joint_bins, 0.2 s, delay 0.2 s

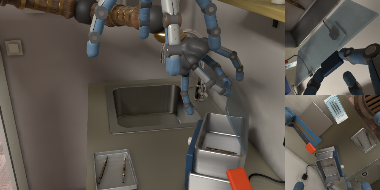R joints -46 105 74 112 71 99 21, 595 -323 510, 0 0 -100, 0 100 0, 195, tips 0 -110 179, 109 0 179, 0 109 179, -109 0 179. L joints 26 73 -86 97 -142 57 138, 863 -84 310, 67 -39 -64, 50 87 0, 45, tips 0 30 179, 138 0 162, -1 -34 181, -45 0 179. Torso joints 529. Camera 473 -830 649, 17 89 -41, 98 -19 0

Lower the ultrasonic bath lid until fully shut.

128 128 128 128 128 128 128 255 128 128 128 128 128 128 128 128 128 128 128 128 138 118 119 138 115 127 131 39 128 128 128 128 128 128 128 128 128 128 128 128 128
